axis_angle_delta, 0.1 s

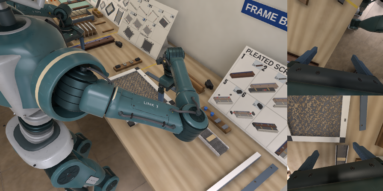R 448 -245 936, 0 0 -100, 100 1 0, 110. L 329 300 981, 0 1 -100, -100 0 0, 110. Base. Camera -115 -597 1577, 53 48 -70, 67 -74 1

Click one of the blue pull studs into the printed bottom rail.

right position: 1.3 -1.9 0.0; rotation: 0.00 0.00 -1.00 2.0; gripper: 7.0
left position: 0.0 0.0 0.0
base: 0.0 0.0 0.0
